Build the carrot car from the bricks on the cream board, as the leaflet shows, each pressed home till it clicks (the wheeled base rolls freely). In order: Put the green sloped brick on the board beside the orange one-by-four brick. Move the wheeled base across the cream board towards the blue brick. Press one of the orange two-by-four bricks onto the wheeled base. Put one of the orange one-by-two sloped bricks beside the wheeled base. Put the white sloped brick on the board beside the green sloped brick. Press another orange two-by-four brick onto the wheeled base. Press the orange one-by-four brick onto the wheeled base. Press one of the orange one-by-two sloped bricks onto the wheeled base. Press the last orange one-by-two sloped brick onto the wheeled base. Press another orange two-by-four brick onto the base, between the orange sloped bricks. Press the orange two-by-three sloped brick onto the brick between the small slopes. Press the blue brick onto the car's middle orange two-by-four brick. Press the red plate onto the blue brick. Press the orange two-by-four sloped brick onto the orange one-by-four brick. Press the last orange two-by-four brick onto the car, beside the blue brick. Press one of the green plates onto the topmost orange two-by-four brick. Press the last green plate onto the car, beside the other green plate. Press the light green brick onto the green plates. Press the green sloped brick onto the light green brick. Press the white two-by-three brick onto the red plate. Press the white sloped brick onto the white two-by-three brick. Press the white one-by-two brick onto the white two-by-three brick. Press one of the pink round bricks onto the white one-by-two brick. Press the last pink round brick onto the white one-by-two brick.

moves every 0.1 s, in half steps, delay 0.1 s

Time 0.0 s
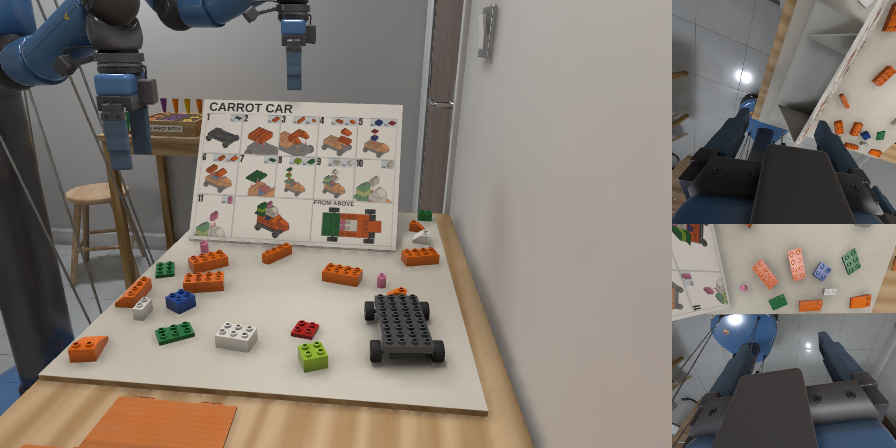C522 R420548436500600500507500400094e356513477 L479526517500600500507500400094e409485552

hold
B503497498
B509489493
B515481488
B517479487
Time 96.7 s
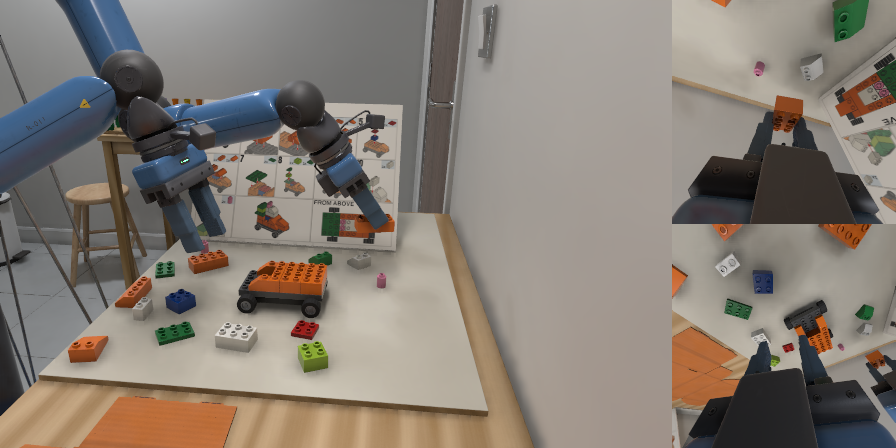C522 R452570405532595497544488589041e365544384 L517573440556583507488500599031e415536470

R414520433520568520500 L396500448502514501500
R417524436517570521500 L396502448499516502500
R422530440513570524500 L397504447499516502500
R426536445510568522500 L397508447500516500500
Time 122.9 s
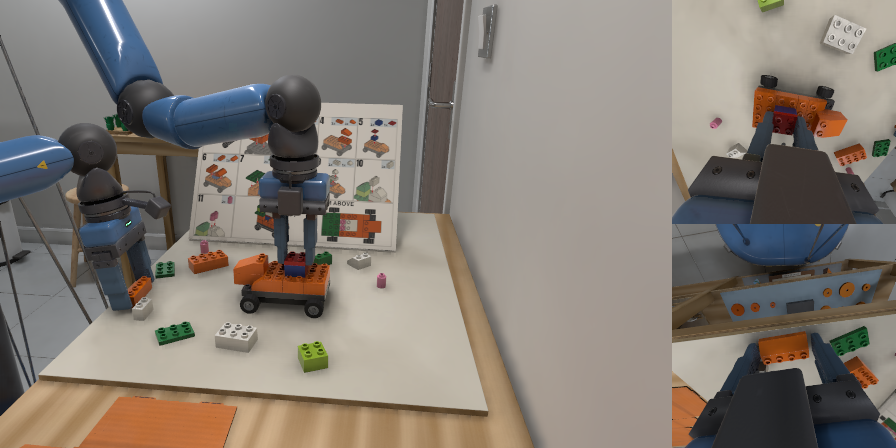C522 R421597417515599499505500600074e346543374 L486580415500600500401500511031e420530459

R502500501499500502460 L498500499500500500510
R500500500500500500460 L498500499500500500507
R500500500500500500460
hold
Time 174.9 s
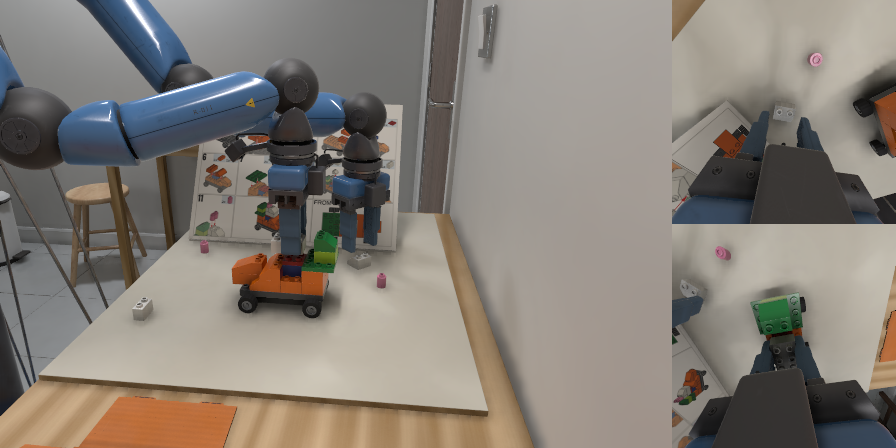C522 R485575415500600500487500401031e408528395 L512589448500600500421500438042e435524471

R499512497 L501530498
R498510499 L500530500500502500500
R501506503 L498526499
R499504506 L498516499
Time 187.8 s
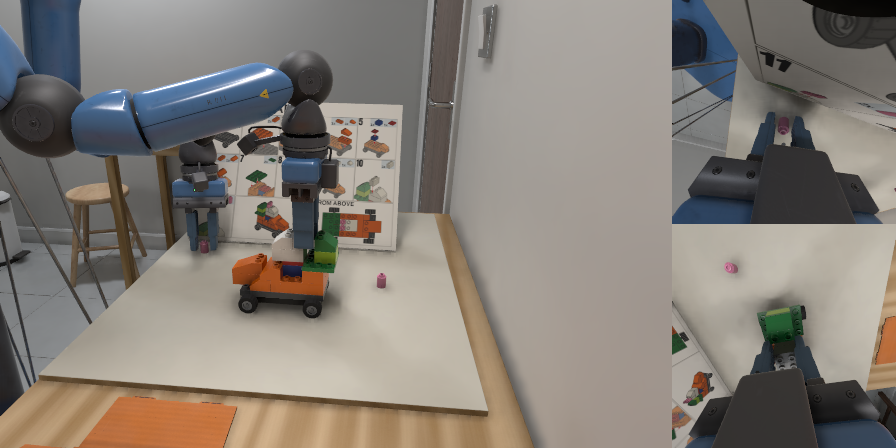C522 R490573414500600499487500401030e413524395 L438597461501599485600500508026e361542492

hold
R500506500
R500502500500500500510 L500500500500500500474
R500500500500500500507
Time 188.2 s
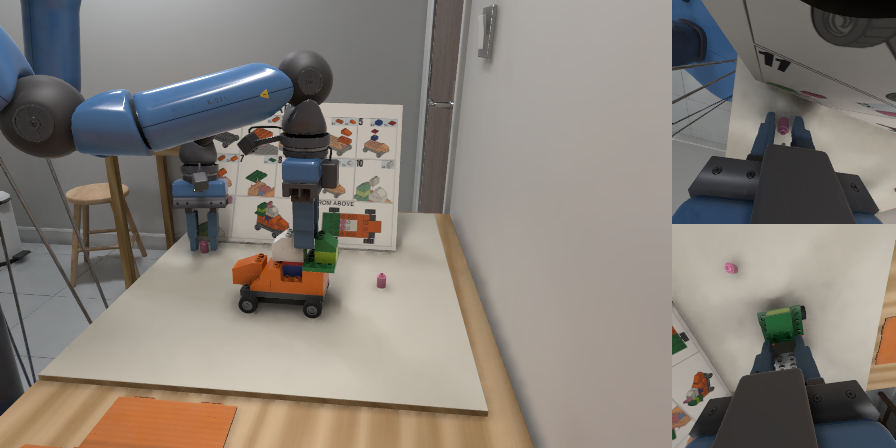C522 R490573414500600499487500401030e413524395 L438597461501599485600500508026e361542492

hold
hold
hold
L500500500
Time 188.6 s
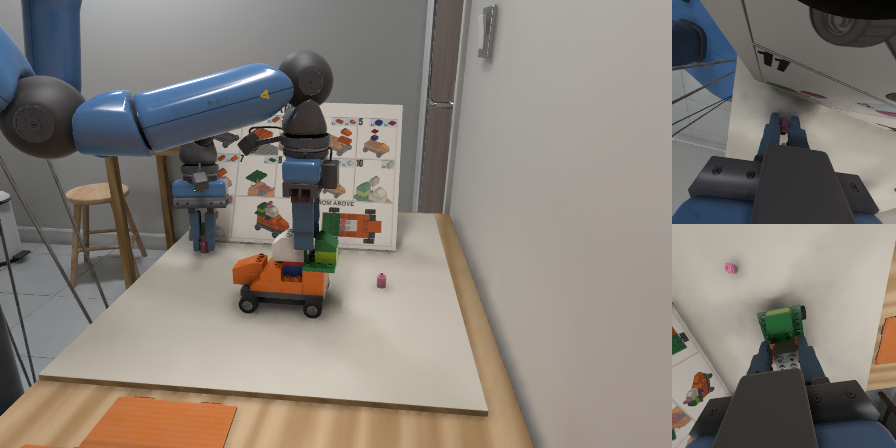C522 R490573414500600499487499401037e413524395 L438597461501599485600500508015e361542492

R500496500 L502496501
R500476500 L504474500
R496454498501500498500 L512450497499502497500
R482442487502500490500 L533436491496502494500
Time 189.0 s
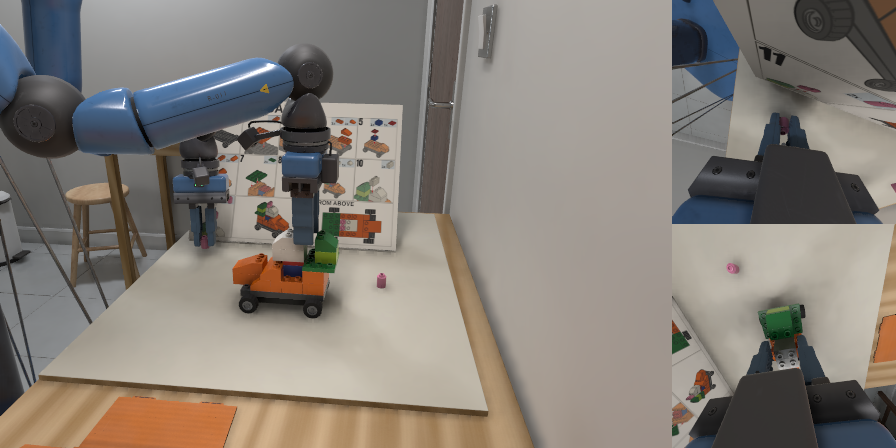C522 R490569414500600500487500401037e413524395 L439593461501599485600500508015e361542492

R463448475505500480500 L556428484496504489500
R441478460505502469500 L579430472497506488500
R426512449507502461500 L592436463497506488500
R426544449507500461500 L597446452496508489500
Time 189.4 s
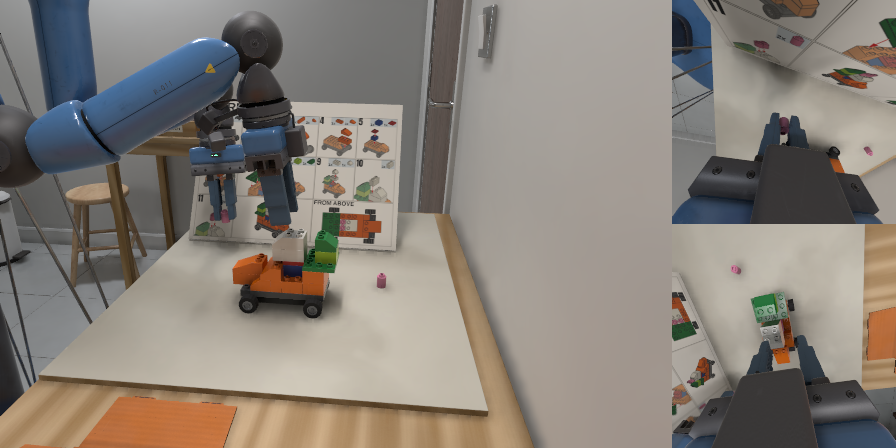C522 R483561409515599502487504401037e402533391 L450580458508598483600493505015e372544489

R437562456505500465500 L596454443496510489500
R453570468503500475500 L590460431498510495500
R472568480501500483500 L583466423500510500500
R487558490 L572472414502510505500
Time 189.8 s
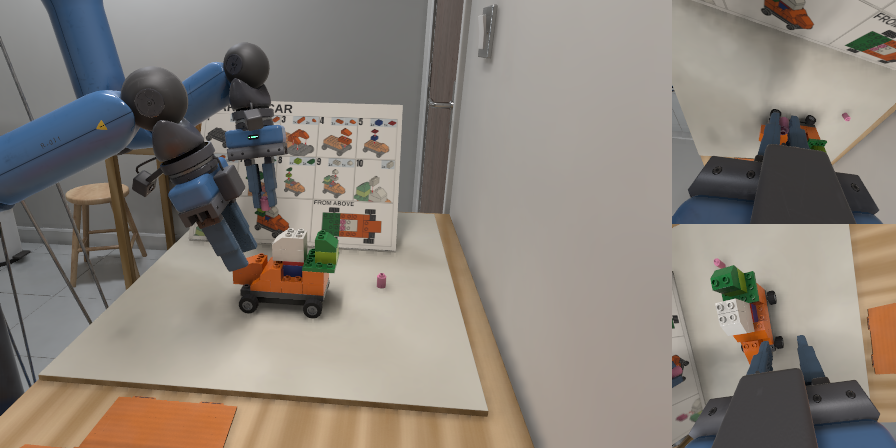C522 R468574399540591506489512401037e371543384 L473568443512597480599487497015e394543482

R494544495501500498500 L561478409502510510500
R496524498 L549486412504510511500
L535492424506508511500
L520498441507506510500
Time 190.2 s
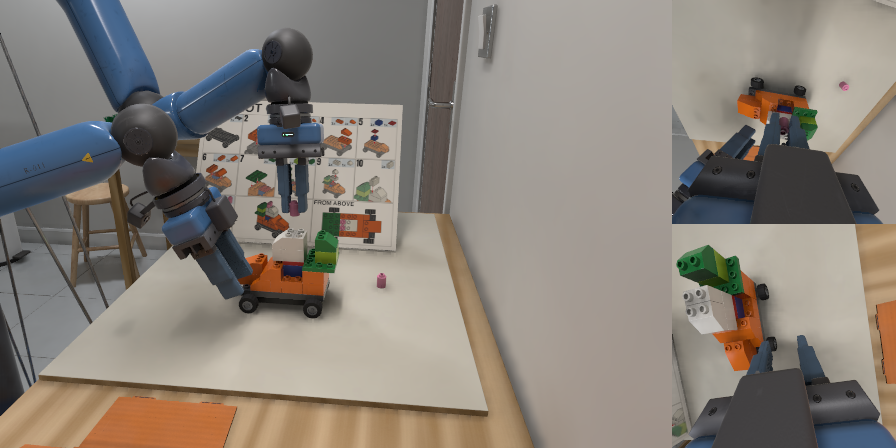C522 R467582398543590507489512401037e364544382 L485565426505598482599494490015e415536470

L511504461503504508500
L505504480
L502502495500500500500
L500500500
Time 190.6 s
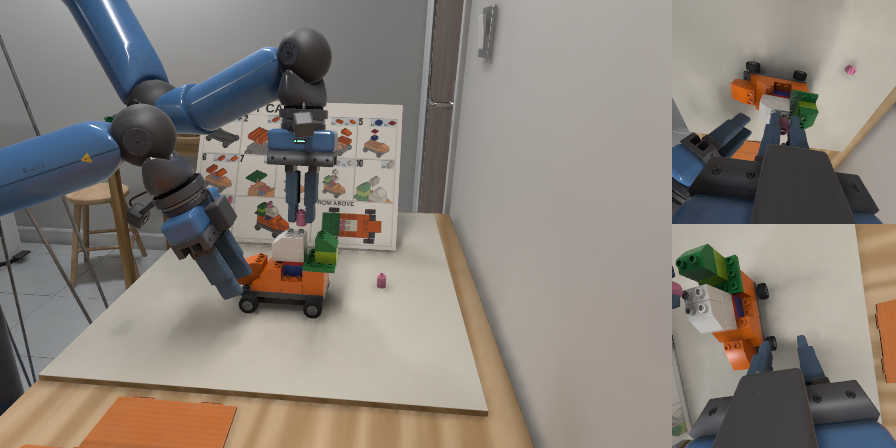C522 R467582398543590507489512401037e364544382 L488565416498599485599500487015e423530463

hold
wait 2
L498504504
L499510506
L500512504
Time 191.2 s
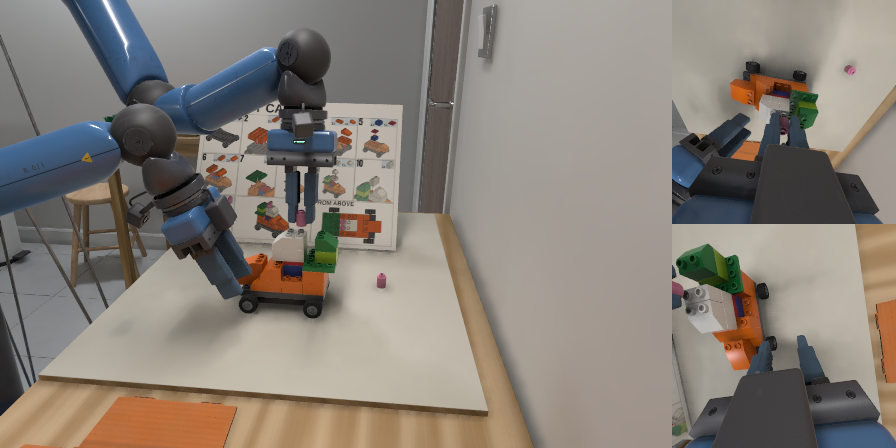C522 R467582398542590507489512401037e364544382 L488565417498599485599500487015e422531463

L500510500
L500506496
L498504495
L497510497
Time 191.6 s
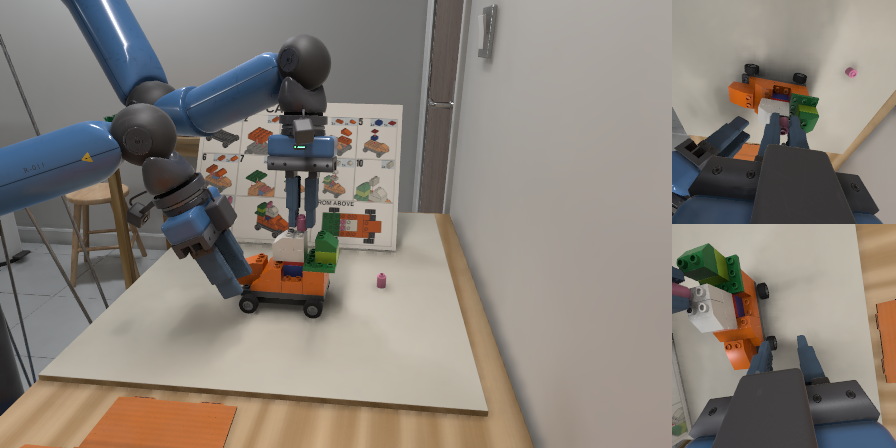C522 R467582399543590507489512401037e364544382 L488567417499599485599499487015e422531463

L500512500
L500510500
hold
hold
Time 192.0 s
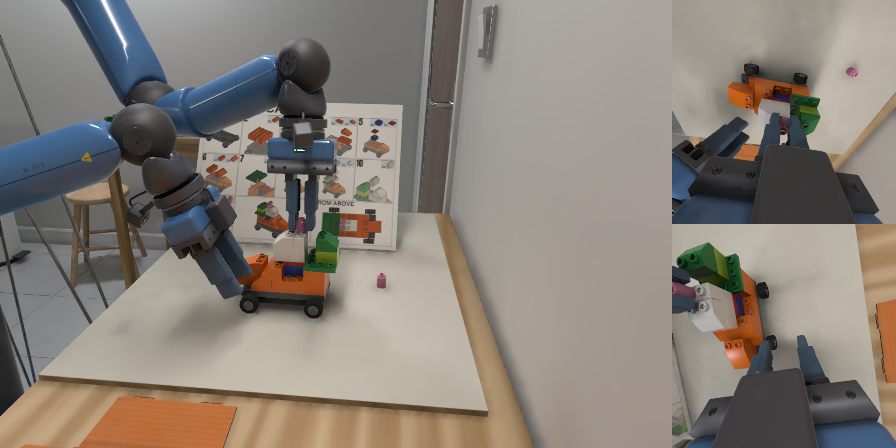C522 R467582399543590507489512401037e364544382 L488568417499599485599499487015e422531463

hold
hold
hold
hold
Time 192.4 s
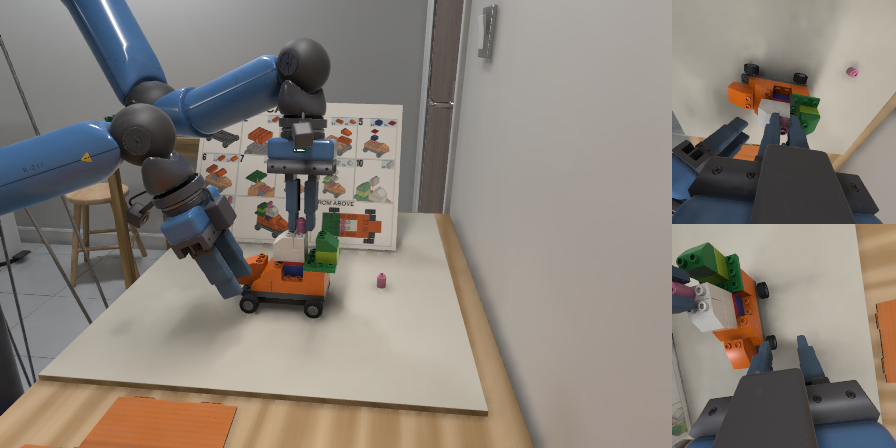C522 R467582399543590507489512401037e364544382 L488568417499599485599499487015e422531463

L498504499
L497502501501500503510
L500502500502500501507
L500502500500500500500
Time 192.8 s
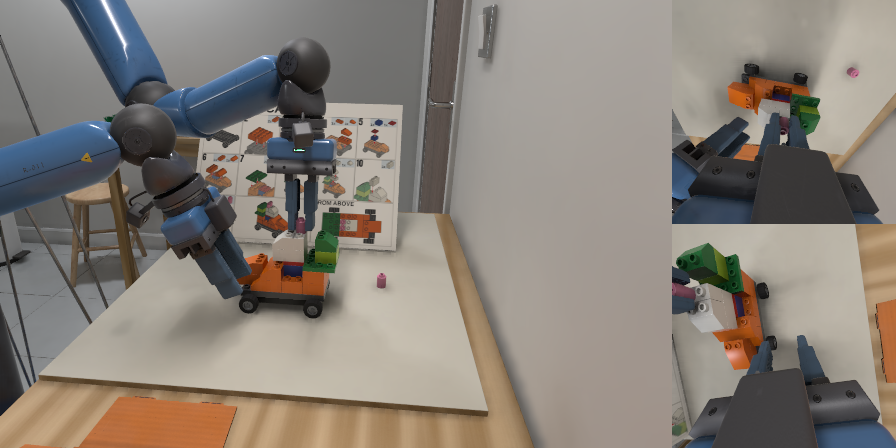C522 R467582398543590507489512401037e364544382 L488568417498599485599500487015e422531463

hold
hold
L500500500
L500496500
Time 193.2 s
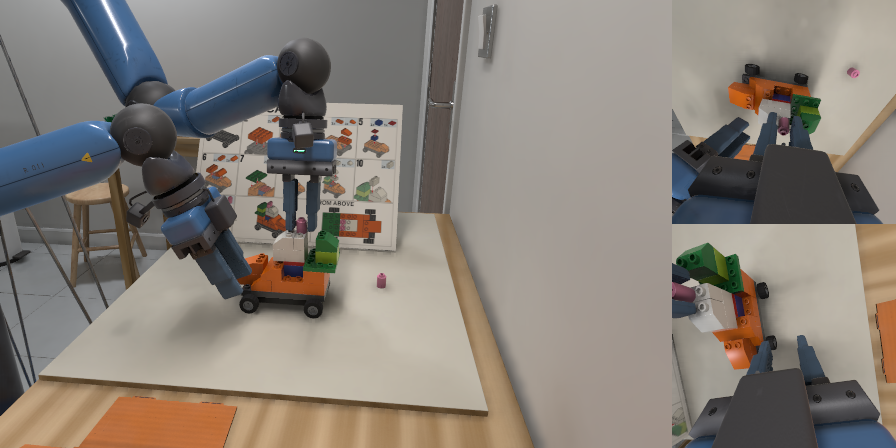C522 R467582398543590507489512401037e364544382 L488568417498599485599500487022e422531463

L500474500
L506454501500496500500
L535458509496478498500
L568478520494458495500
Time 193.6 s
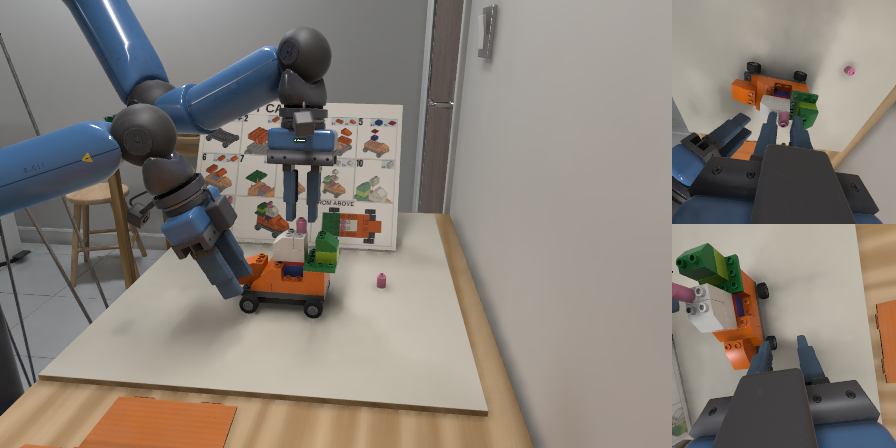C522 R467582398542590507489512401037e364544382 L488563417498599485599500488022e423530463

L594508525491444496500
L604536527486436496504
L598560527486440496500
L584574523488448497500
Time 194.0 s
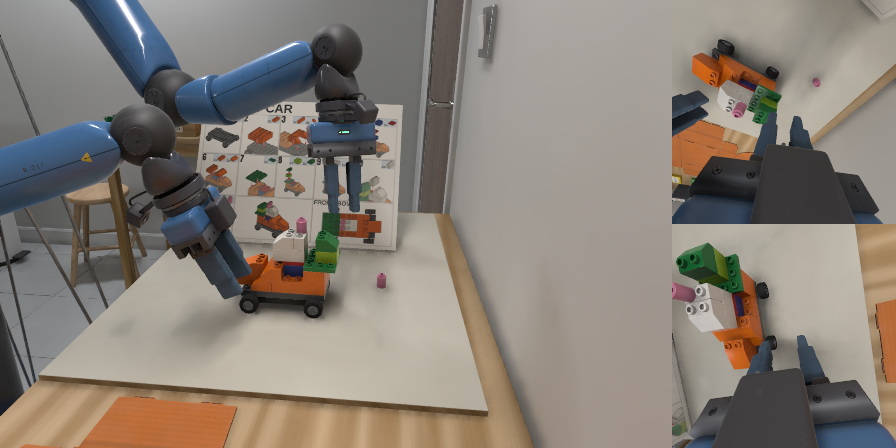C522 R467582398543590507489512401037e364544382 L507564422508598480596498527022e431526465

L559578516490462498500
L537576510493476497500
L517566506497488497500
L508550501499496497500
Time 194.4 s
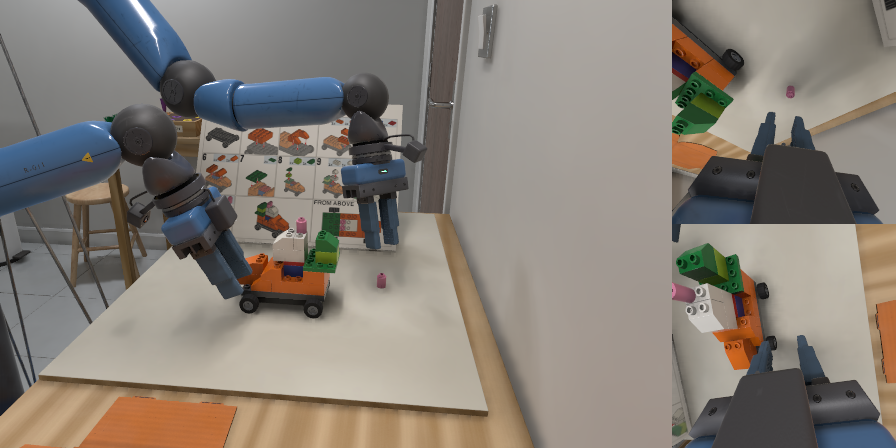C522 R467582398542590507489512401037e364544382 L521581426515596476584500554026e436522467

L502526501
L500508500
hold
hold
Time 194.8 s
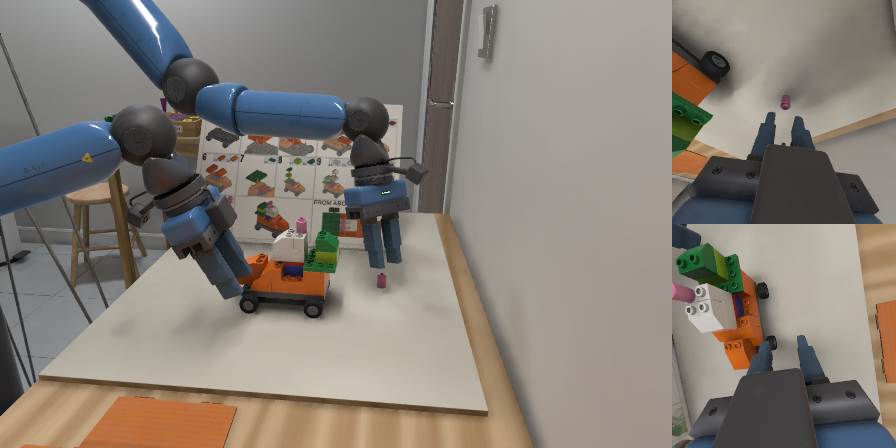C522 R467582398542590507489512401037e364544382 L522587426517596476583500556026e437522467

hold
hold
L500512500500498500500
L499524502
L499530502
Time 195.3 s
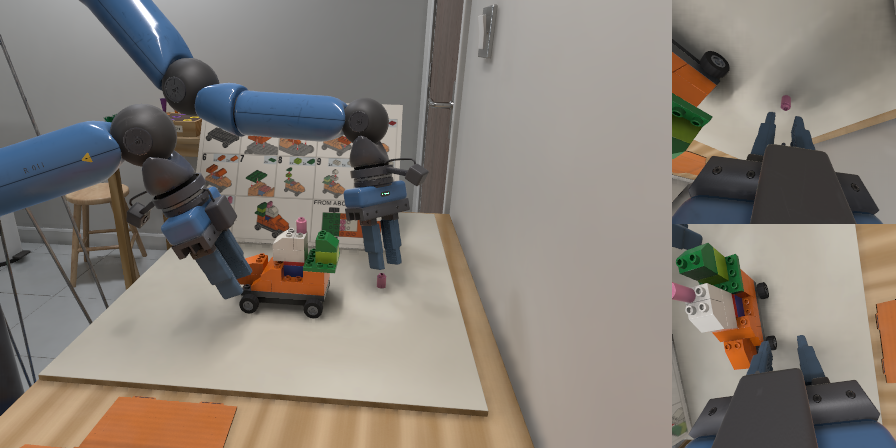C522 R467582398542590507489512401037e364544382 L522588426517596476583500556026e437521466

L502530501498500499500
L500526500
L500516500
L500506500
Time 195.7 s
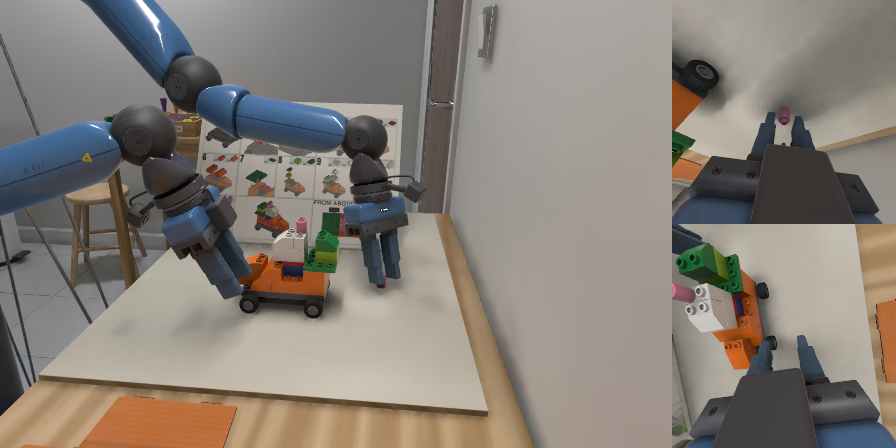C522 R467582398542590507489512401037e364544382 L522595426517595475582500557026e438520466

hold
L498500499
L498500499500500500474
hold
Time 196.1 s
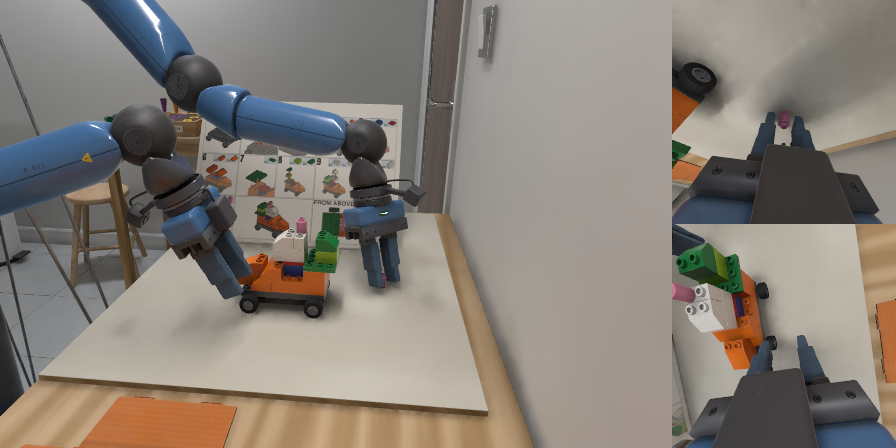C522 R467582398542590507489512401037e364544382 L522596426517595475582500557026e439520466

hold
hold
hold
hold
hold
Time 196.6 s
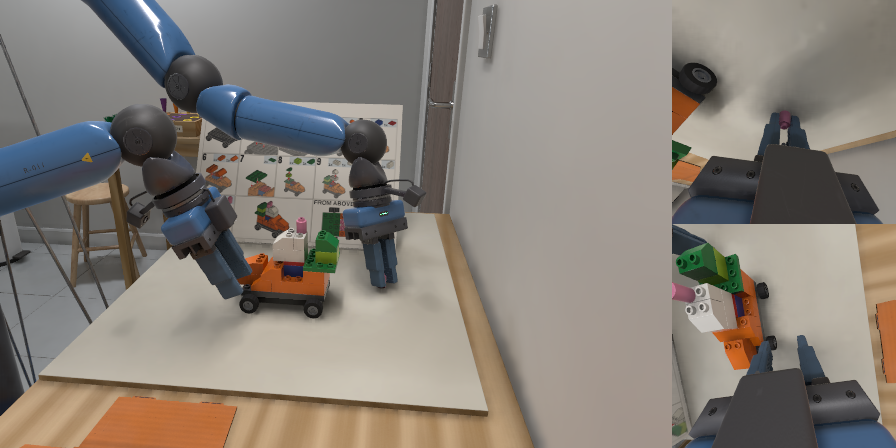C522 R467582398542590507489512401037e364544382 L522596426517595475582500557015e439520466

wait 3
L500476500
L498450499500502500500
L491430496502506501500
L480418491502510501500
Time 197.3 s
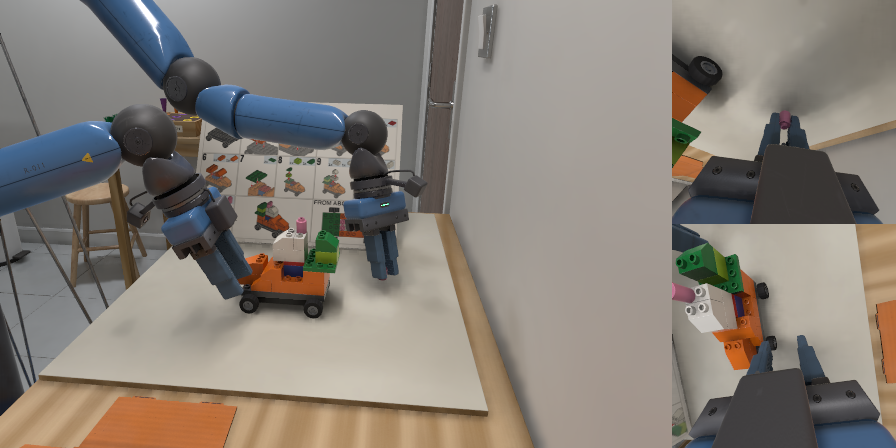C522 R467582398542590507489512401037e364544382 L522591426517595475583500556015e437522467

L467408485502518501500
L452406480501528503500
L438410472503538503500
L427422467503546503500
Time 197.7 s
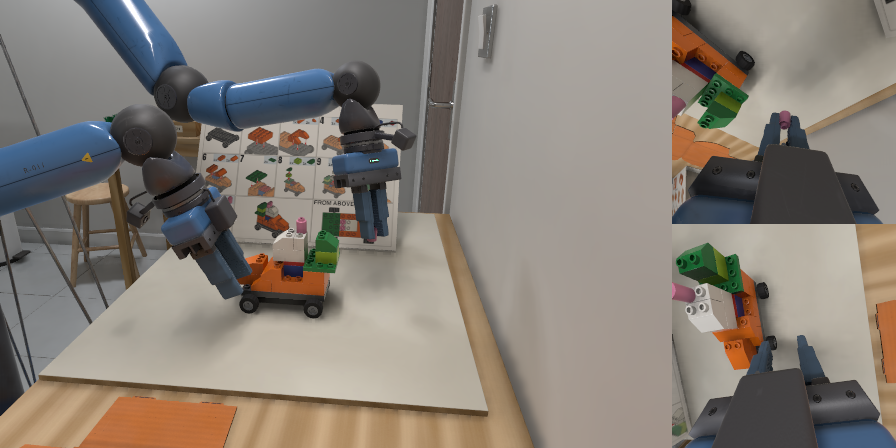C522 R467582398542590507489512401037e364544382 L515571423514596474590499545015e433525467

L418438463501550503500
L415454459499552502500
L420478464497548501500
L433498469497542501500
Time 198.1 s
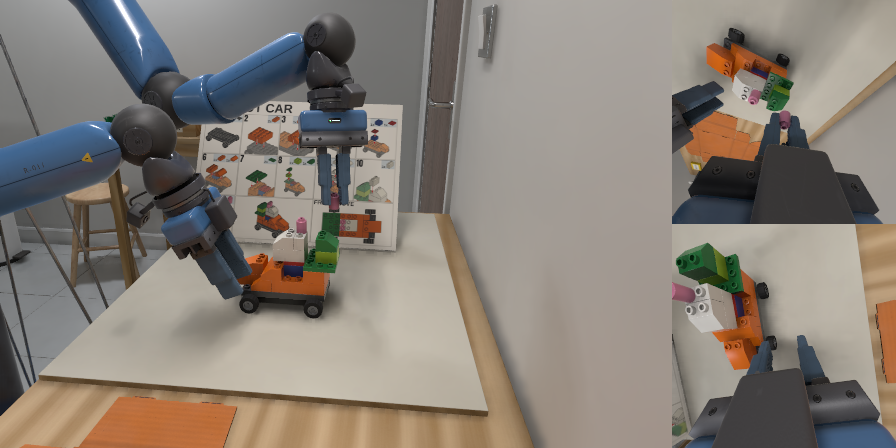C522 R467582398542590507489512401037e364544382 L498557415503596472599500510015e428527464

L454516479497528501500
L477526487499516502500
L489520495
L496506498500502500500
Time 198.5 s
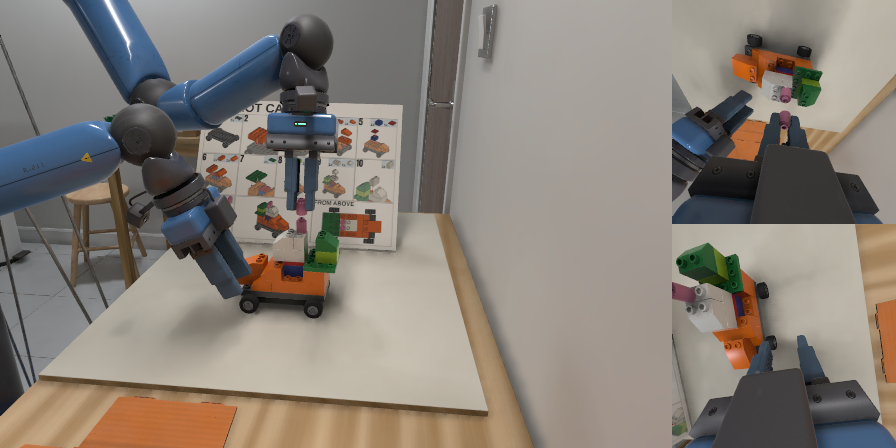C522 R467582398543590507489512401037e364544382 L488559410496596471599500488015e424530463

hold
hold
hold
hold
L500504500
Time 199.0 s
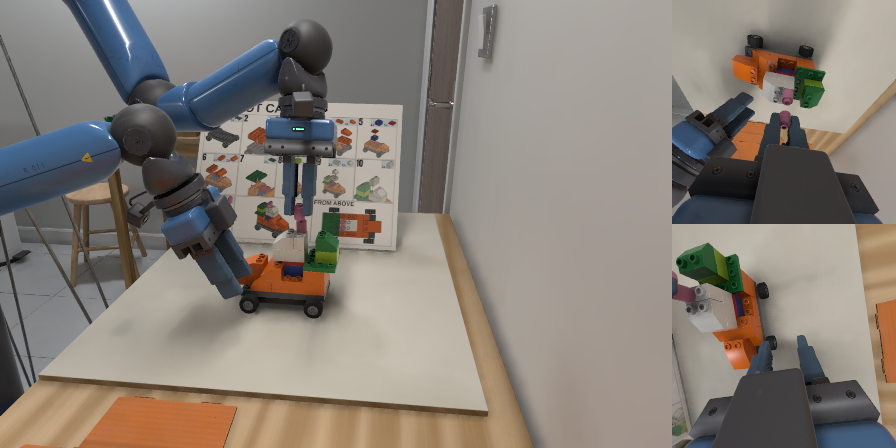C522 R467582398543590507489512401037e364544382 L487560410496596471599500487015e423530463

L500510500
L500514500500498500500
L500516500
L500516500
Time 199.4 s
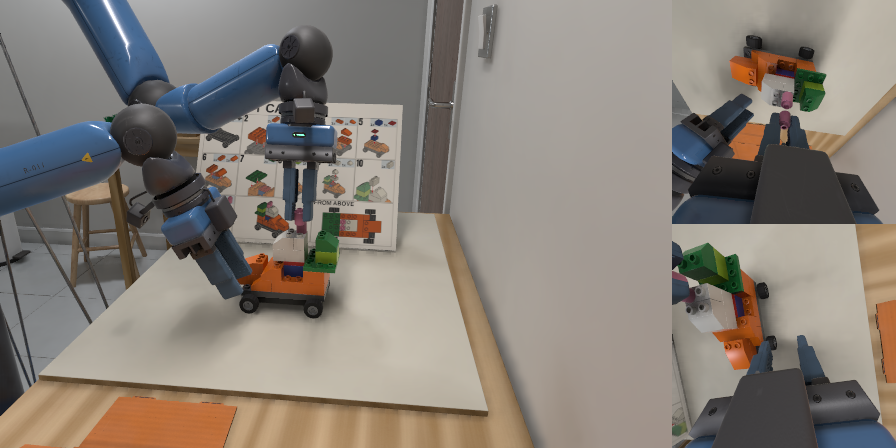C522 R467582398542590507489512401037e364544382 L487563410496596471599500488015e423531464

L500514500
L500514500
L499514502
L500510504
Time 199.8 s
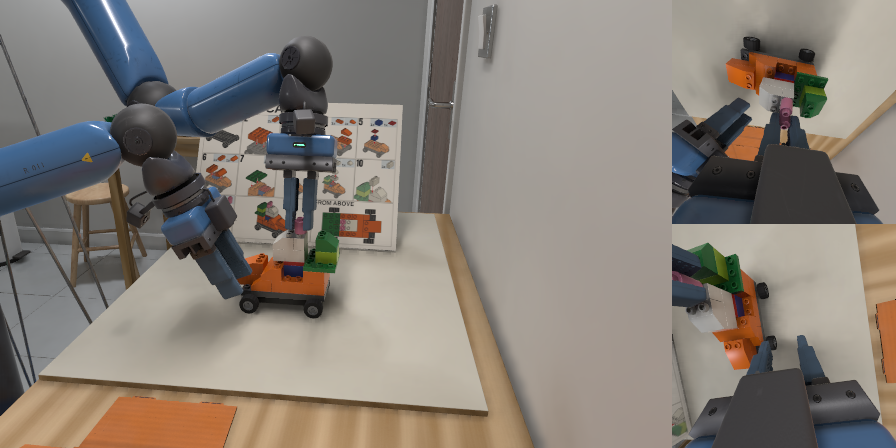C522 R467582398542590507489512401037e364544382 L487566410496596471599500488015e422531464

L501506507
L500510504500500500500
L499516502
hold
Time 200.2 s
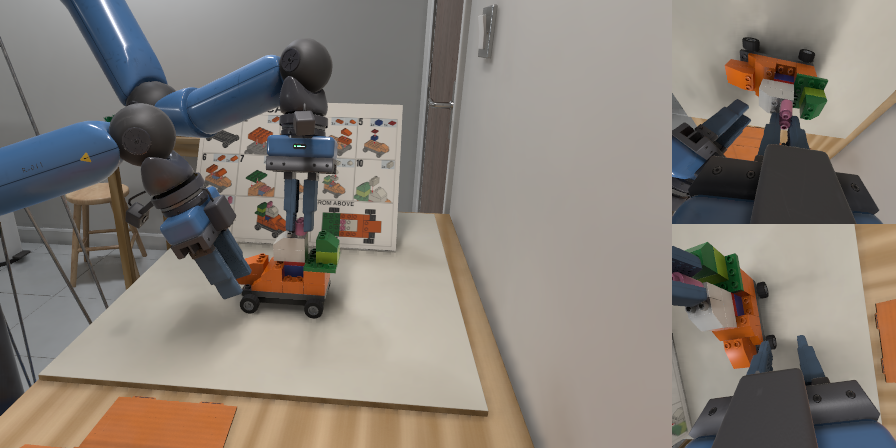C522 R467582398543590507489512401037e364544382 L488566410497595470599499488015e422531464

hold
hold
L499508502
L497502501
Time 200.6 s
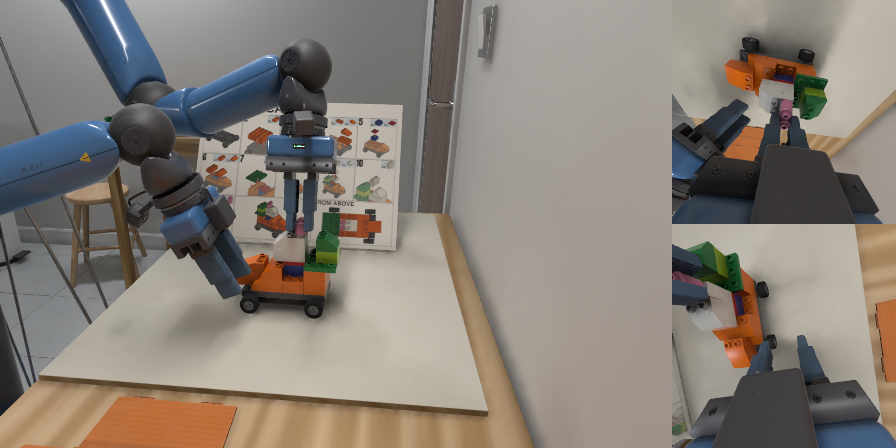C522 R467582398543590507489512401037e364544382 L488566410497595470599499488015e422531464

L499494502
L499488502
hold
L498496499
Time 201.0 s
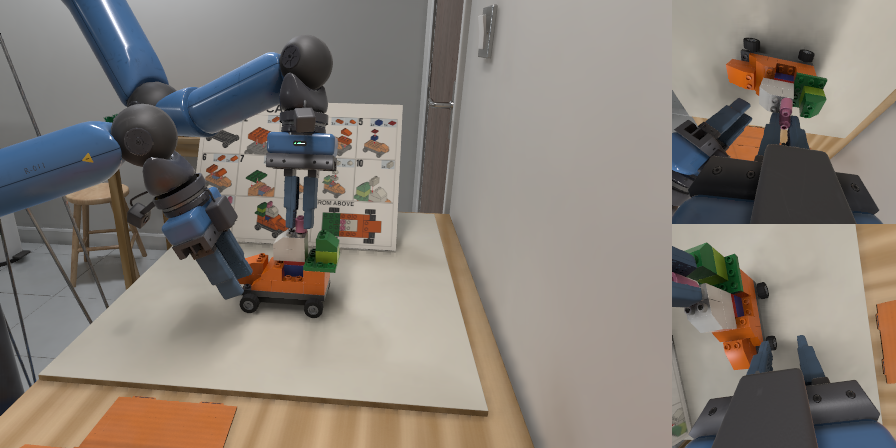C522 R467582399542590507489512401037e364544382 L488565411497595470599500488015e422531464

hold
hold
hold
hold
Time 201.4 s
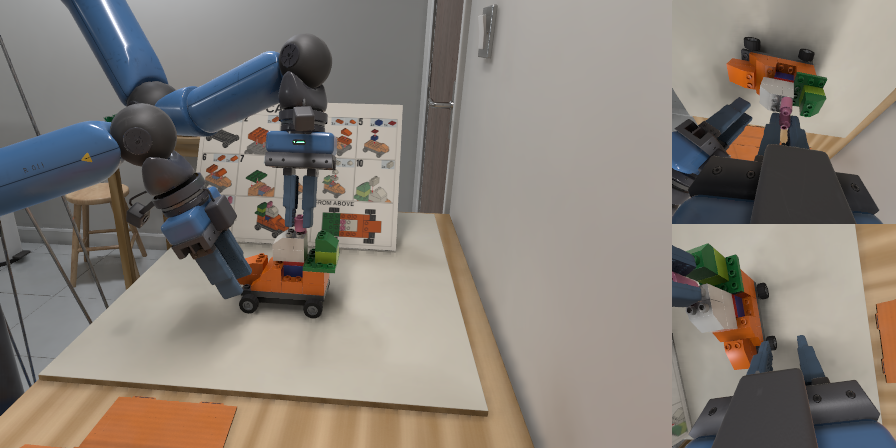C522 R467582398543590507489512401037e364544382 L487565410497596471599500488015e422531464

hold
hold
hold
L498502499
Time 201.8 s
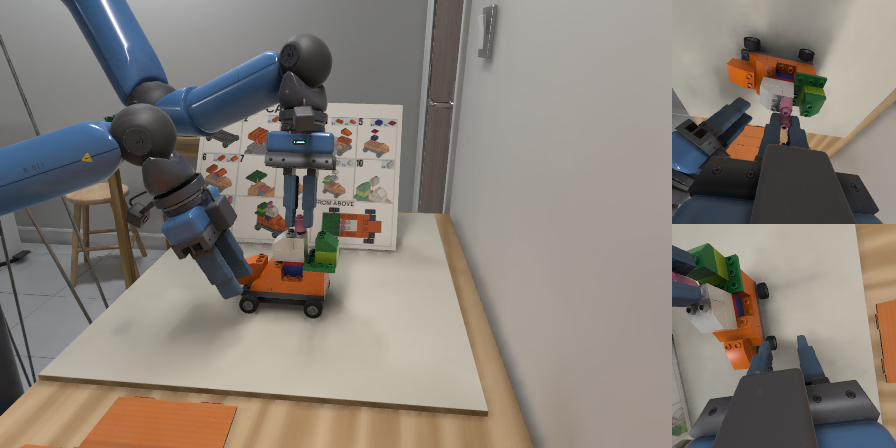C522 R467582398542590507489512401037e364544382 L487565410497595471599500488015e422531464

L499508497
L499514497
L499510502
L500504504
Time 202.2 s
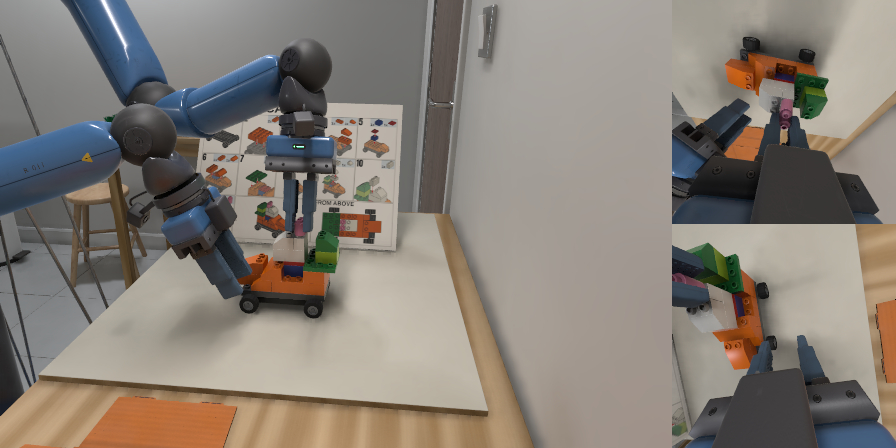C522 R467582399543590507489512401037e364544382 L487566410497596471599500488015e422531464

L501504507
L501506507
L500510504
L499516502
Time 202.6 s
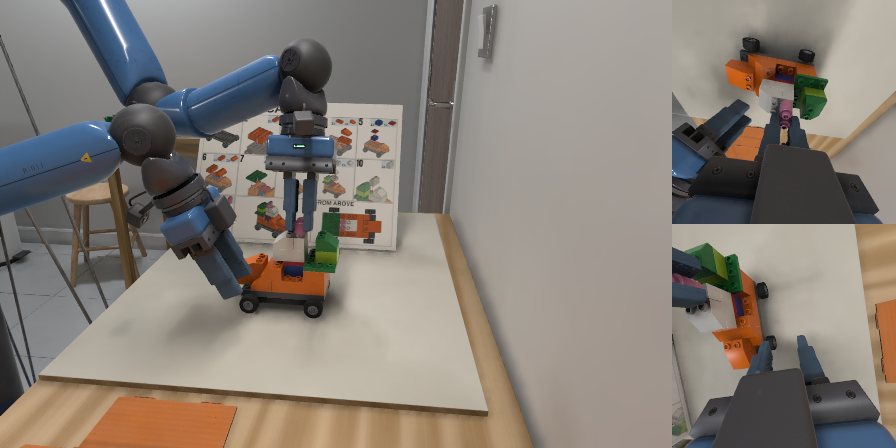C522 R467582398543590507489512401037e364544382 L487566410497595470599499487015e421532465

hold
hold
L499516502
hold
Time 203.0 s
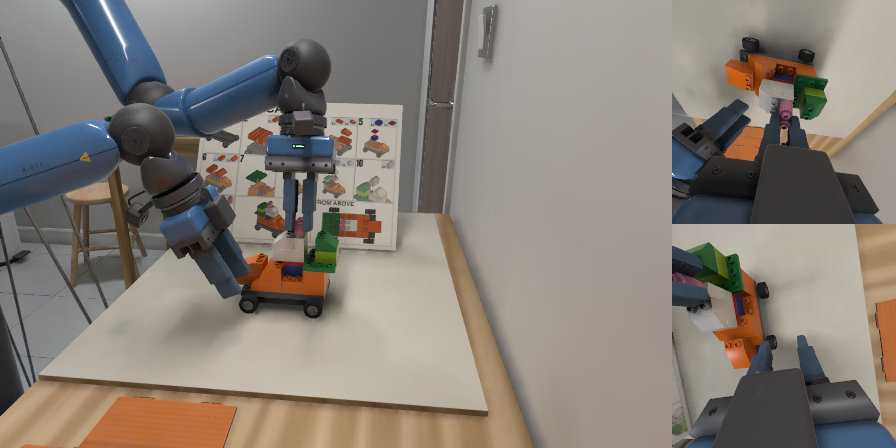C522 R467582399543590507489512401037e364544382 L487566410497595470599499488015e422531465

hold
hold
L499508502
L499502502
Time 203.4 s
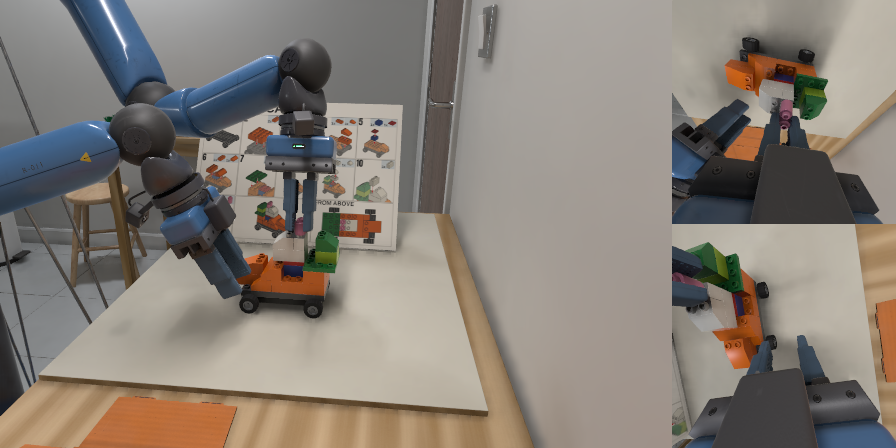C522 R467582399543590507489512401037e364544382 L487566410497595470599499488015e422531465

L500494500
L500488500
hold
hold
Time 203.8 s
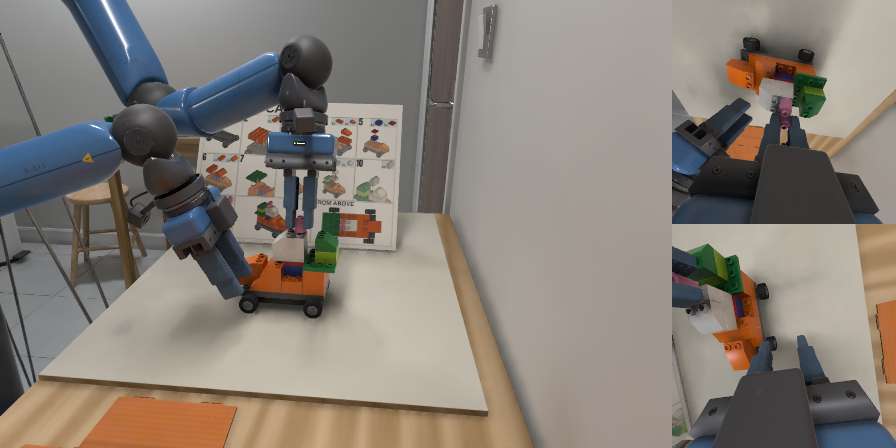C522 R467582398542590507489512401037e364544382 L488565410497596471599500488015e422531464

hold
hold
L500502500500502500500
L498504499
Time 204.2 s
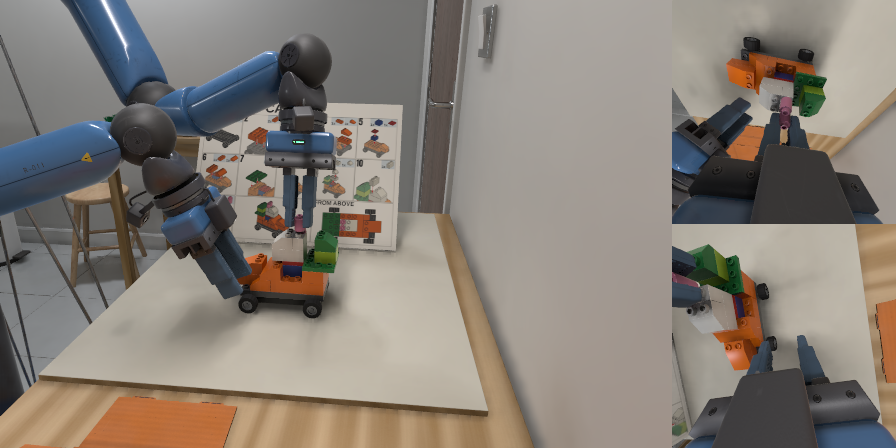C522 R467582398543590507489512401037e364544382 L487565411497596471599500487015e422531464

L498508499
L498512499
L499508502
hold
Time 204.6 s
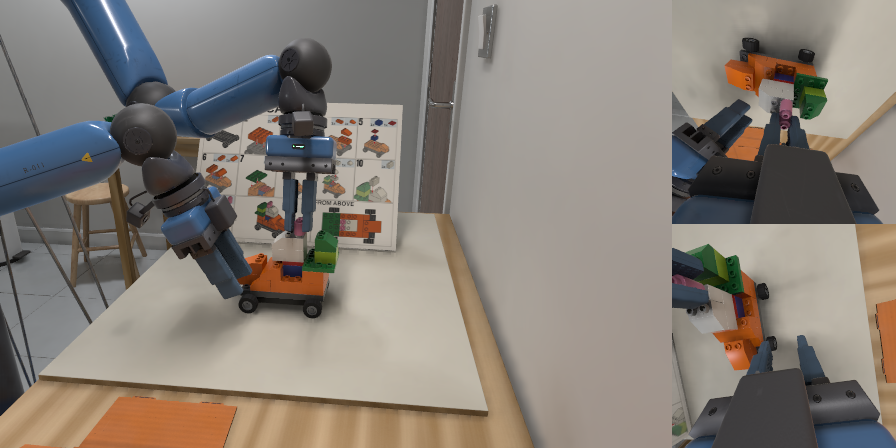C522 R467582399543590507489512401037e364544382 L487566410496595471599500487015e422531464

L500506504
L501506507502500501500
L500512504
L499516502
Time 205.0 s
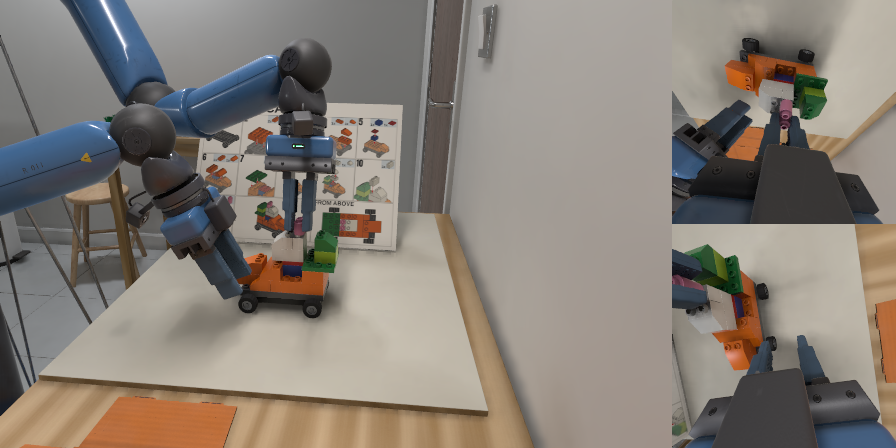C522 R467582398543590507489512401037e364544382 L487566410496595470599500487015e421532465

L499518502
hold
hold
L499510502
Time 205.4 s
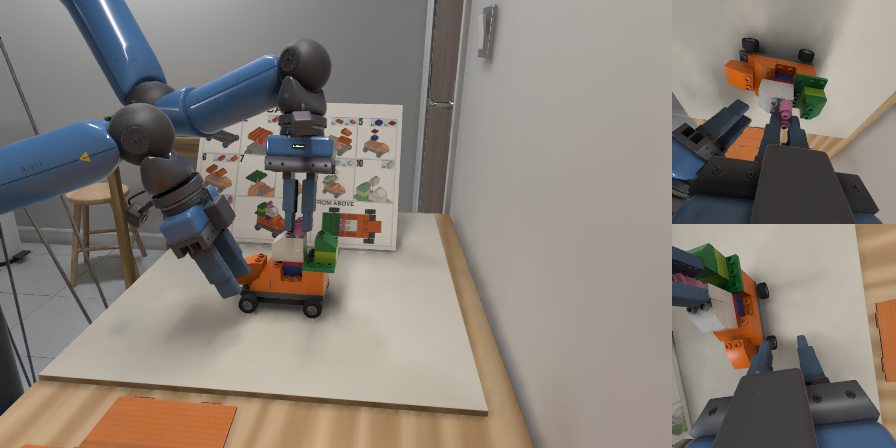C522 R466582399543590507489512401037e364544382 L487566410497595470599499487015e422531464

L499502502
L499494502
L499488502
hold
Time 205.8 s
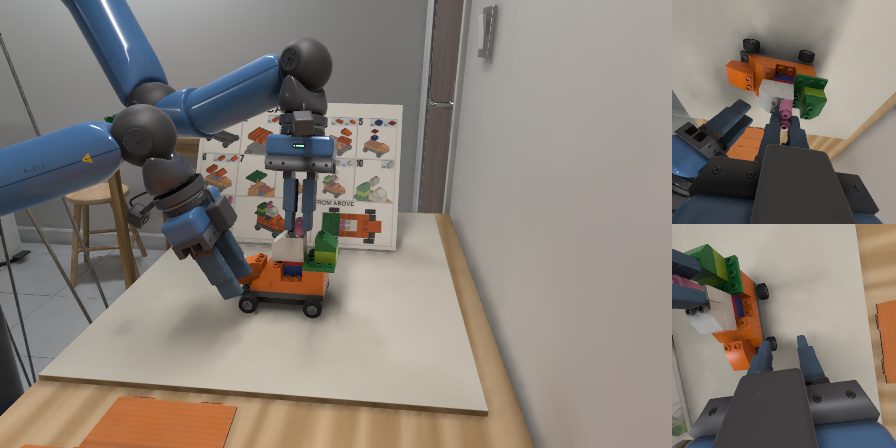C522 R467582398542590507489512401037e364544382 L487566411496596471599500487015e422531464

hold
hold
hold
hold
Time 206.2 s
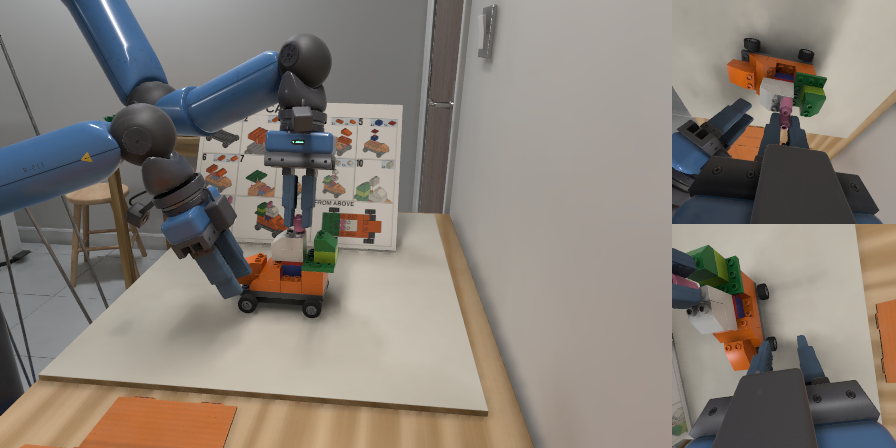C522 R467582398543590507489512401037e364544382 L487565411496596471599500487015e422531464

hold
hold
hold
hold
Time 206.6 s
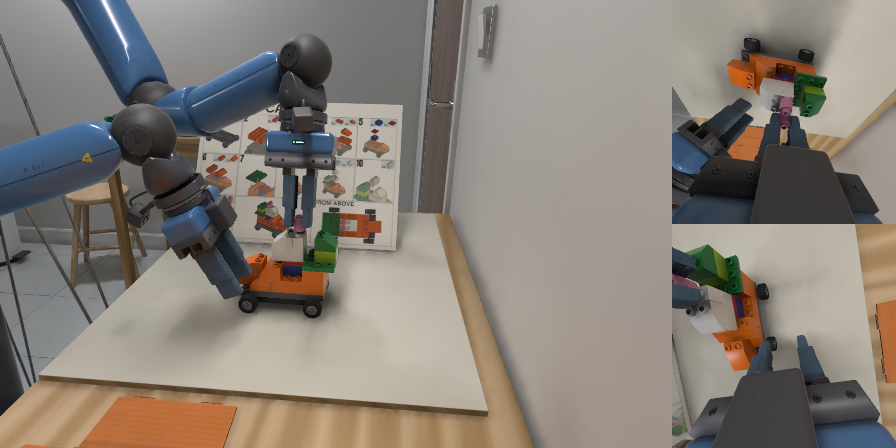C522 R467582398542590507489512401037e364544382 L487565411496596471599500487015e422531464

L498502499500498500500
L498510499
L498514499
L499508502
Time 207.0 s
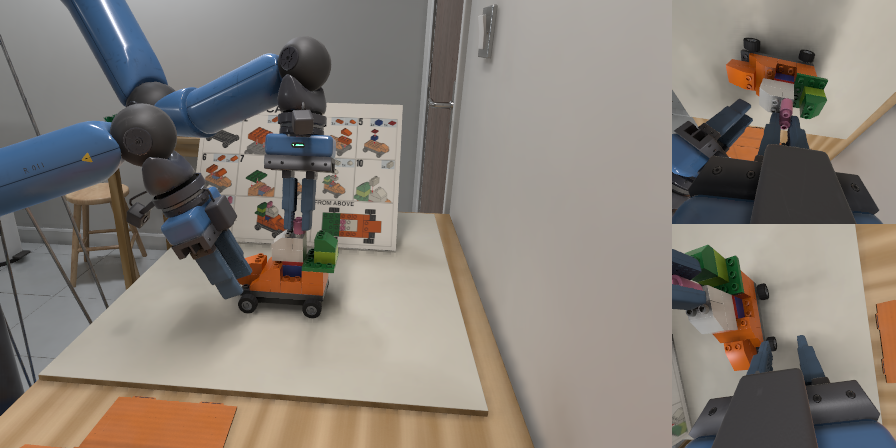C522 R467582398542590507489512401037e364544382 L487566410496596471599500488015e421531464

L501502503
L502502505
L501504507500500500500
L498508504
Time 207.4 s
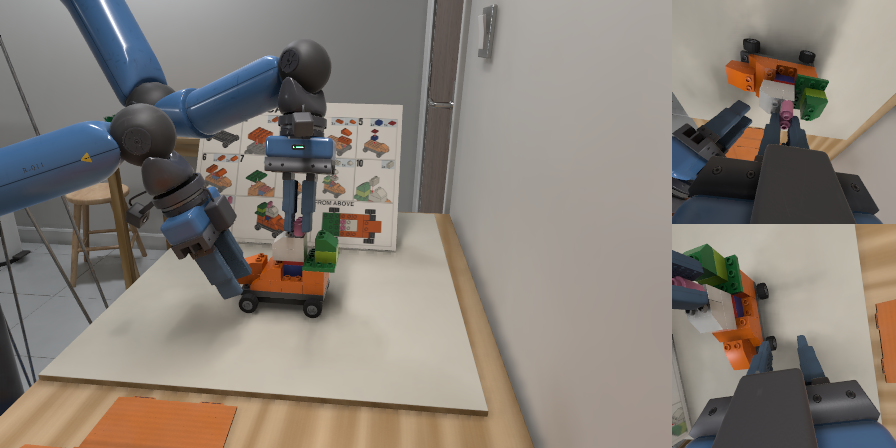C522 R467582398543590507489512401037e364544382 L487567411496596471599500488015e421532465

L498512499
hold
L501510503
hold
